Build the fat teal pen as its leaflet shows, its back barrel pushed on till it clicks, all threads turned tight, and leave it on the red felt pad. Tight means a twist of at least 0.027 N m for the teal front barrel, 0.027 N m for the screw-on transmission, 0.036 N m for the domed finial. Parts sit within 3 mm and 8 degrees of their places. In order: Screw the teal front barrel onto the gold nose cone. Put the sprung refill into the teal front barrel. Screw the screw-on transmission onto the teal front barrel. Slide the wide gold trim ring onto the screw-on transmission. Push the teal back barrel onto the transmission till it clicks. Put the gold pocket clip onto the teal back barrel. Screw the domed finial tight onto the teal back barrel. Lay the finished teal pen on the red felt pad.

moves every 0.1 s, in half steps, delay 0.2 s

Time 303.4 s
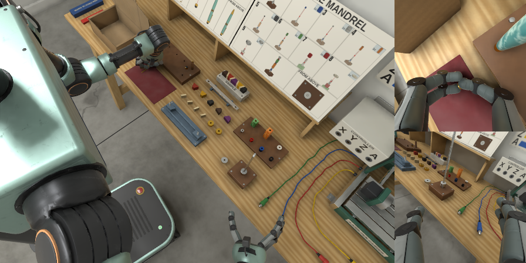C564 R554706279534536587590462480126t500425646i512574647m488574647e485637188 L459731442472593525596526510000t500506629i512495630m488494630e409676383

L498490498
L498482496m500502499
L499478492
L501478486
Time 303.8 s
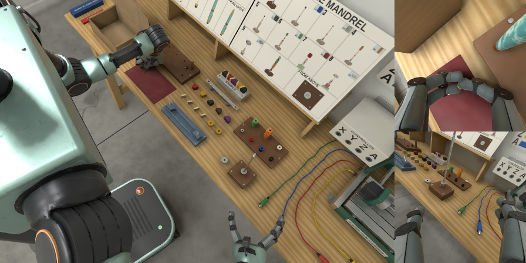C564 R554706279534536587590462480126t500425646i512574647m488574647e485637188 L459729441472593525596526510000t500505628i512496630m488495630e409676383

L505476480
L510472475
L510472473
L508476476
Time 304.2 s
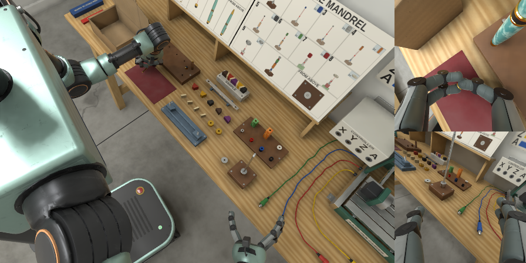C564 R554706279534536587590462480126t500425646i512574647m488574647e485637188 L461723437472593525596526510000t500505628i512496630m488495630e410677380

L503484486
hold
hold
hold
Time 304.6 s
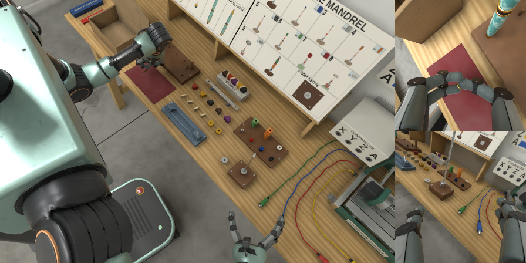C564 R554706279534536587590462480126t500425646i512574647m488574647e485637188 L461720434472593525596526510000t500505628i512496630m488495630e411677378

L498500500
L498498500500502500500
L498490500498514504500
L500482500495530512500
L502474500493550518500
